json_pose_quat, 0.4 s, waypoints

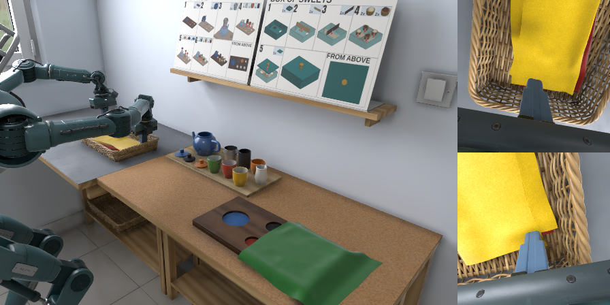R 591 -19 23, 0 22 -98, 100 0 0, 0. L 550 214 85, 0 -10 -99, -100 -2 0, 0. Base. Camera -206 -1321 631, 66 64 -40, 70 -72 1
{"right": {"position": [0.591, -0.019, 0.023], "rotation": [0.076, -0.702, -0.703, -0.077], "gripper": 0.000}, "left": {"position": [0.550, 0.214, 0.085], "rotation": [0.037, 0.714, -0.698, 0.037], "gripper": 0.000}, "base": [0.000, 0.000, 0.000]}

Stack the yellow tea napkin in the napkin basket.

{"right": {"position": [0.591, -0.019, 0.034], "rotation": [0.076, -0.705, -0.700, -0.077], "gripper": 0.015}, "left": {"position": [0.546, 0.214, 0.090], "gripper": 0.015}}
